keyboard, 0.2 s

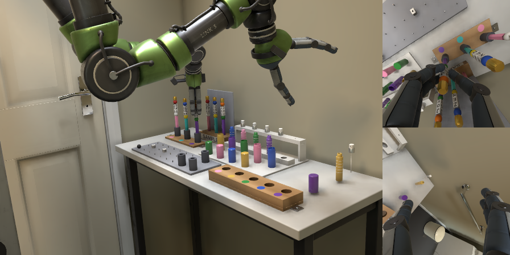R 267 116 927, 78 58 26, 61 -79 -5, 126, tips 0 -75 146, 12 74 147, -12 74 147. L -2 285 1440, 0 100 0, -3 0 100, 5, tips 0 12 146, 12 -10 147, -12 -10 147. Base. Camera 416, -2 24 97, 100 7 0

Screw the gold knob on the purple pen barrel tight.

L> z5 thumb 0 3 0 index 0 -2 0 middle 0 -3 0
